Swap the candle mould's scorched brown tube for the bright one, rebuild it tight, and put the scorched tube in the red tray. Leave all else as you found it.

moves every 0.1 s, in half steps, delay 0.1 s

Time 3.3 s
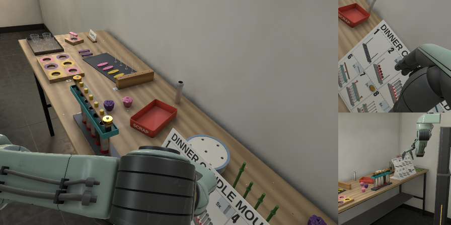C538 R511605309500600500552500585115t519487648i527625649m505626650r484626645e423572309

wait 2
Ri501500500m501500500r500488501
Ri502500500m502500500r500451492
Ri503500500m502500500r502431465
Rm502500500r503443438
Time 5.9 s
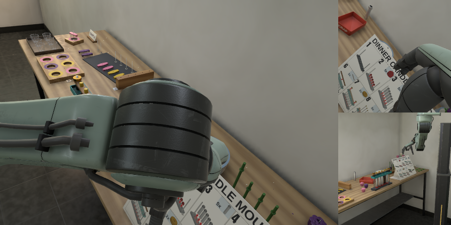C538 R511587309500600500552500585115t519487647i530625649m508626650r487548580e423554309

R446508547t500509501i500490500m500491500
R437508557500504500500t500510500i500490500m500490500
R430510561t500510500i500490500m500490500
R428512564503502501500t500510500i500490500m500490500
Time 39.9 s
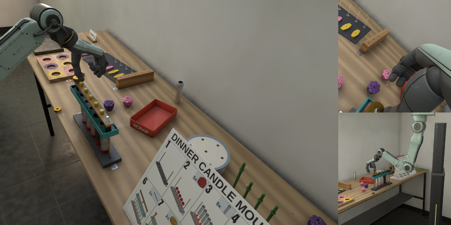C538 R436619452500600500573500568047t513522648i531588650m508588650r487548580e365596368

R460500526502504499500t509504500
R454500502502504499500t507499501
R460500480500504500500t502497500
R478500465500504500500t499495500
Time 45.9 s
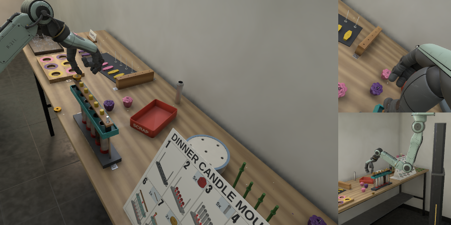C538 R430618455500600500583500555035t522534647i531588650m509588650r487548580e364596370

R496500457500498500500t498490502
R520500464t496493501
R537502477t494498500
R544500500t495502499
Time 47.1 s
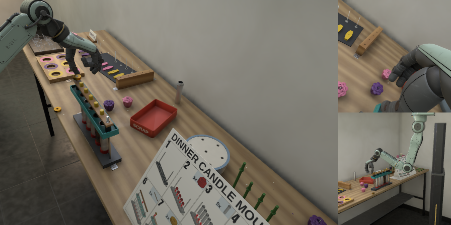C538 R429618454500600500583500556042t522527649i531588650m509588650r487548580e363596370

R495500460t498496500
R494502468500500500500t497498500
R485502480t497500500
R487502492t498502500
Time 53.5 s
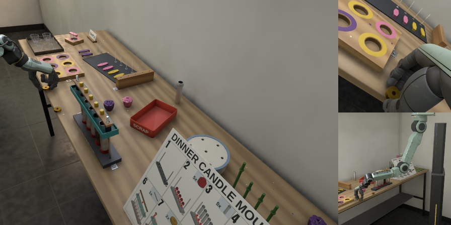C538 R369666494500600500583500556029t519531649i531577650m508581650r487552568e349591389

Rt500494500m500506500r500499506
Rt500498500r500499506
Rr500498505
Rr500498504
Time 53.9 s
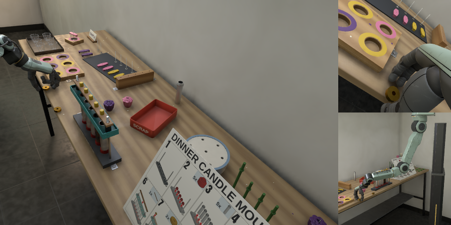C538 R369666494500600500583500556046t519523649i531588650m508589650r487550577e349591389

Rr500499502
hold
hold
R499476498
R503452497t500502500i500498500m500498500
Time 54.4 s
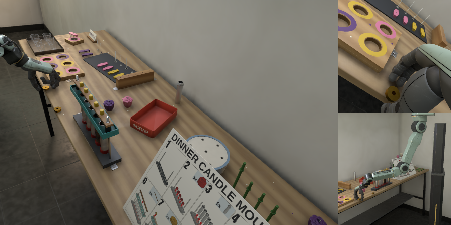C538 R369666494500600500583500556046t520524649i531588650m508589650r487548579e349591389

R520438483t500501500i500499500m500499500
R539434466501500497500t500506499i499497499m500497499r500500499
R553432457t500501500i500499500m500498500r500500501
R561434450501500496500t500501500m500499500r500500501
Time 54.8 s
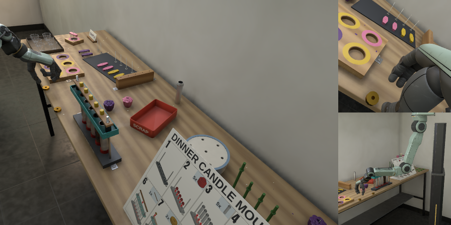C538 R375652489501600501583498556040t520527648i531586649m508586649r487548579e350594383

R565436447503500495500t500508499i500496500m500496499r500500498
R567438446503500495500t500501500i500499500m500499500r500500499
R567438446501500496500t500505499i500497499m500497499r500500499
R568438446501500496500t500496501i500501501m500501501r500500501
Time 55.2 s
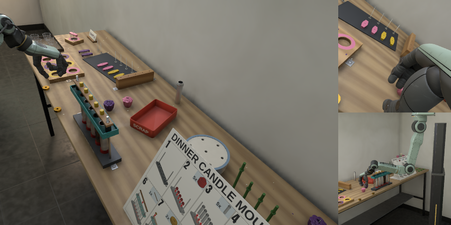C538 R389637478504600504582494557034t520531648i531584650m508584649r487548579e353597372

R568440446501500496500i500501501r500500501
R568442446501500496500
R568444444501500497500t500499500
R568448439501500497500
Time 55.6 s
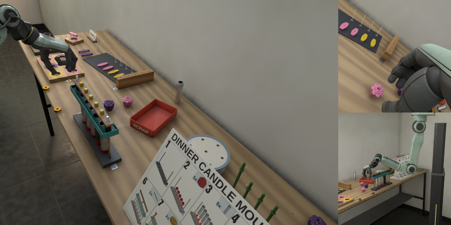C538 R405624466507600505582492557038t520528649i531585650m508585650r487548579e354598365

R568452433
R568458431499500498500
R567468427
R565476424
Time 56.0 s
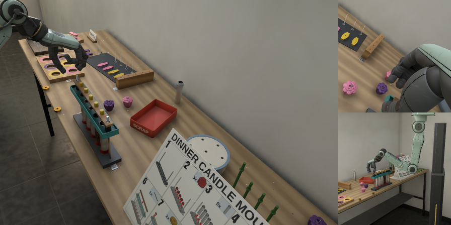C538 R420614451507600506582490557038t520528649i531585650m508585650r487548579e355598360

R563484418
R563494416
R560506415
R556514416
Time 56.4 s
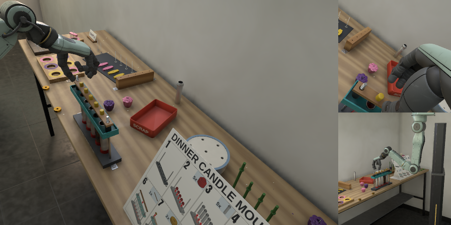C538 R434611433507600506582490557038t520528649i531585650m508585650r487548579e355599356

R546514428498502501500
R535510446
R520506472
hold
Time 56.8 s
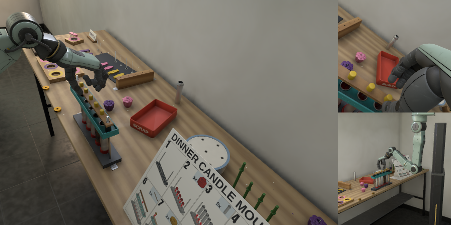C538 R444614418507600506582491557038t520528649i531585650m508585650r487548579e354599353

hold
hold
R500510500
R502524499
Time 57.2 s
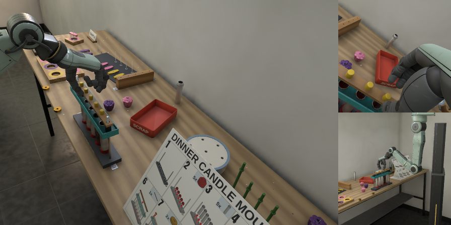C538 R444614418507600505582491557038t520528649i531585650m508585650r487548579e354599353

R503532501
R503534501t500502500i500497500m500498500
R503530501t500505500i500493500m500495500
R501522502m500494500
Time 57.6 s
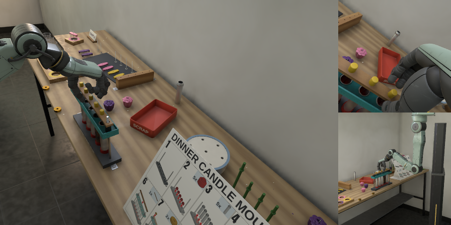C538 R444621418507600505582491557035t520529649i531583650m508583650r487548579e352599351

R500512500t500504500i500493500m500494500
Rt500504500i500493500m500494500
R500500500t500504500i500493500m500494500
Rt500499500i500498499m500494500
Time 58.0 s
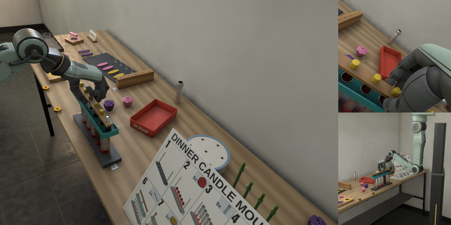C538 R445623418507600505582491557022t520534649i531574651m508575650r487548579e351599351

Rt500501500i499496499m500499500
Rt501512497i499492497m500496497r500500498
Rt502522494i498488497m499492496r500500496
R500498500t502527491i498486495m499489494
R500482500t502525492m499489495r500500496
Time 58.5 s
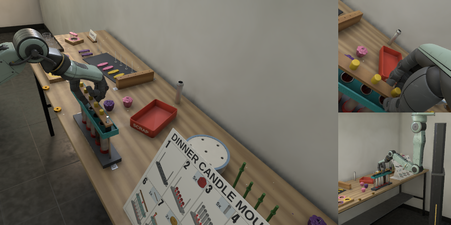C538 R445623419507600505582491556019t520535649i531573650m508573650r487548577e351599351

R500464500t502525492i497485495m500488495r500500497
R500452500r500500497
R500446500r500501497
R500428500
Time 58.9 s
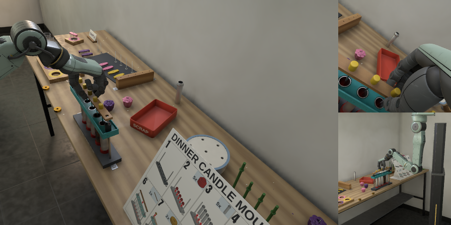C538 R445617419507600505582491556018t519535649i530572650m509573649r487548573e353599352

R500408500t503526491i498486495r500501497
R500398500
R499396503r500501498
R495404504498500501500
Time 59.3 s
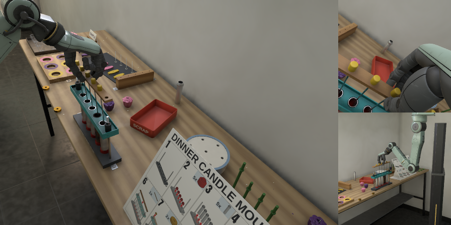C538 R444598418508600505582491556018t519535648i531572650m509573649r487550569e362598358

R487420504r500502499
R465458514497502503500
R439496525497502505500
R418520531497502505500
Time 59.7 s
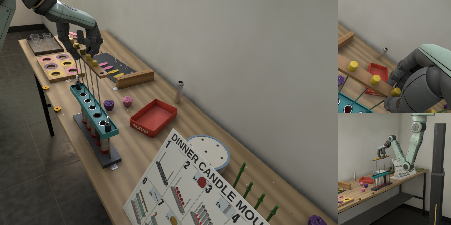C538 R441582420507600504583492556018t519535648i531572650m509573650r487552568e372595366

R409534538497502505500
R415548543497500505500
R422558545
R429564547
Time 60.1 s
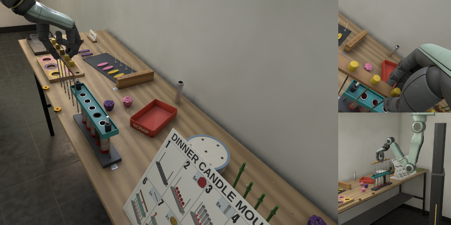C538 R422589428504600502583496555018t519535648i531572650m509573650r487552568e361598363

R434566547
R434568549
R434570549
R436570549502500499500
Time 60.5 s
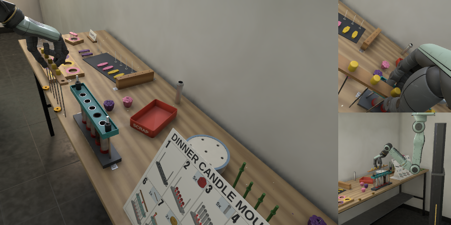C538 R406604439504600501583496555018t519535648i531572650m509573650r487552568e352599355

R439570550
R440572554502498499500
R443572557504498499500
R446570560504498499500
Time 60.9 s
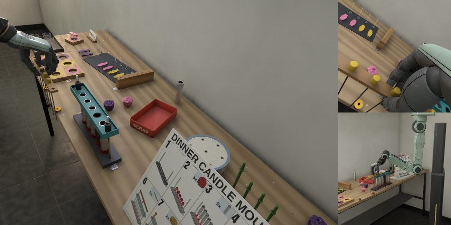C538 R392620450505600502583495555018t519535648i531572650m509573650r487552568e350599351

R452572560503498497500
R464582552503498497500
R479588539504498499500t504526491
R492574521
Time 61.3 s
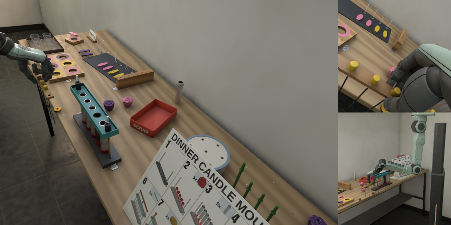C538 R382638462508600503582492556018t519535648i531572650m509573650r487552568e350599355

R503554508
R506528500
hold
hold
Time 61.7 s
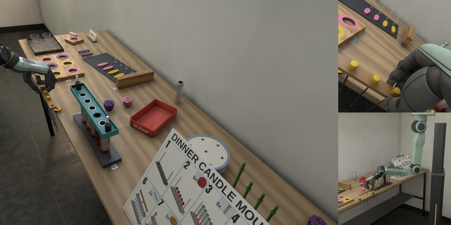C538 R381650465508600504582491557018t520535648i531572650m509573650r487552568e350599356

hold
hold
R503516503502502499500
R508532506503502501500
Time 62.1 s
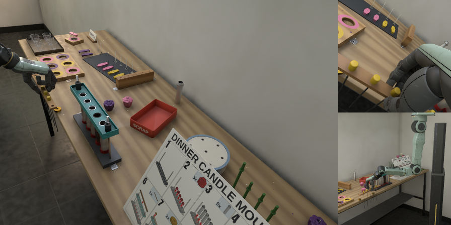C538 R381650466508600505582491556018t520535648i531572650m509573650r487552568e350599356

R511546509
R513552508503502501500
R510542505503502501500
R505524503
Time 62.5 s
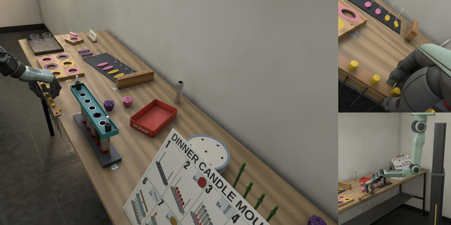C538 R384661467506600506583491555018t520535648i531572650m509573650r487552568e351599358

R503516501
R501514502t503520495i499489497m499492497
R501508502t501507499i500496499m500497499
Rt500499500i499500500m500500499
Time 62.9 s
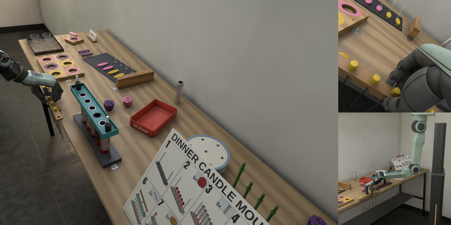C538 R384665468506600507583491555019t520535649i531572651m509573650r487552568e351599359

Ri499501500m500501500
Rt500500499m500501500
Ri500501499m500501500
Rt500498500i500503500m500503500
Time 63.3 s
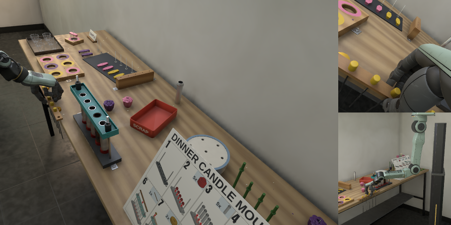C538 R384665468506600507583491555022t519533649i531574651m509574650r487552568e351599359

Rt500494500i500509499m500507500r500499503
Rt500492500i500511499m500509500r500499506
Rt500495500r500499506
Rt500499500i500503500r500499506
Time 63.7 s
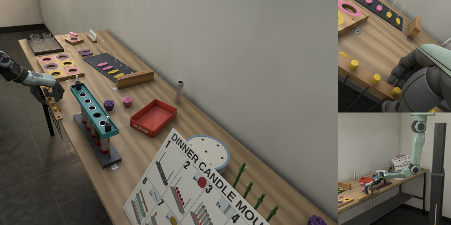C538 R384665468506600506583491555038t519526648i531583650m509583650r487551572e351599359

Rt500502500m499501500r500498505
Rr500498504
Rr500499503
hold
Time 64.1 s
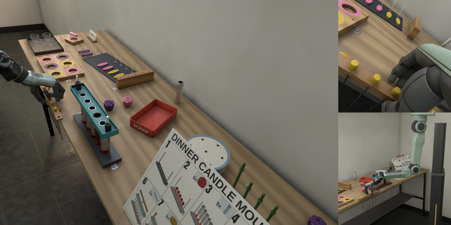C538 R384665468506600506583491555038t519527648i531585650m508584650r487548579e351599359

hold
R500478500
R502456499t500498500i500502500m500503500
R509442495t500494500i500506500m500506500
R521434493t500491500i500509500m500509500
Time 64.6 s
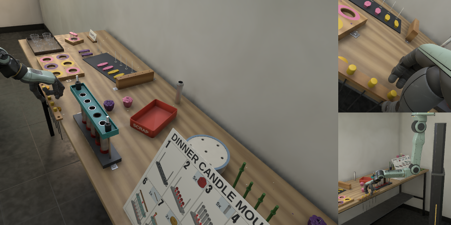C538 R384660468506600507583491555039t519527648i531585650m508585650r487548580e351599358

R540426487t500489500i500510500m500510500
R557420481t500490500i500509500m500509500
R566420478498500501500t500494500
R568420477
